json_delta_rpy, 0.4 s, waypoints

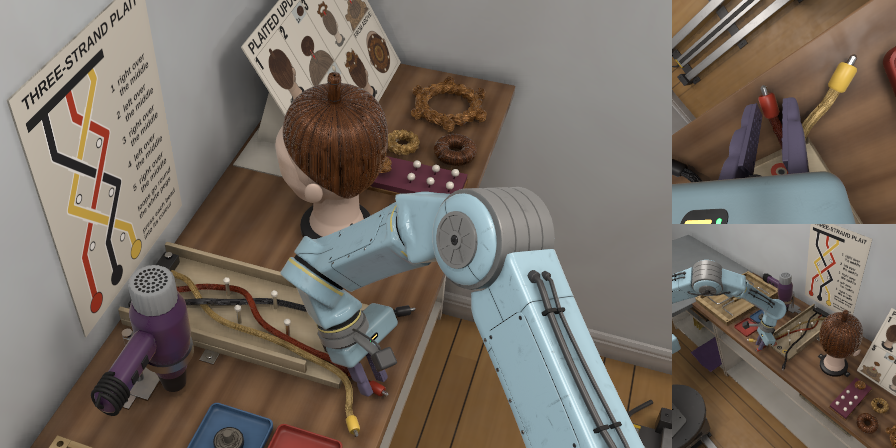R 441 -349 30, -41 15 -90, 36 93 -1, 21. Camera 213 360 1056, 26 -67 -69, -94 -35 -1

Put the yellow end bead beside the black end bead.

{"arm": {"position": {"x": 4.7, "y": 31.1, "z": 17.7}, "rotation": {"roll": -7.7, "pitch": -19.4, "yaw": -13.6}, "grip": 0.34}}
